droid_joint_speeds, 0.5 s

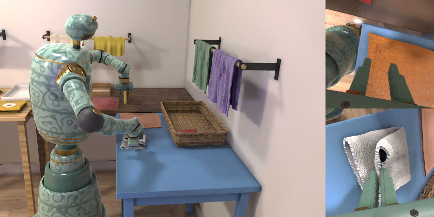R joints 57 71 -84 122 111 -39 43, 358 -174 37, 7 73 -68, 6 68 73, 6. L joints 80 77 -86 139 108 -101 3, 328 297 101, 0 0 -100, 100 -1 0, 29. Torso joints 297. Base. Camera 253 -1606 715, 16 93 -33, 99 -16 4

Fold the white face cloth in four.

[-0.03, 0.01, 0.00, -0.03, 0.03, 0.03, -0.09, 0.94, 0.00, 0.00, 0.00, 0.00, 0.00, 0.00, 0.00, 0.74, 0.000, 0.000, 0.000, 0.000]
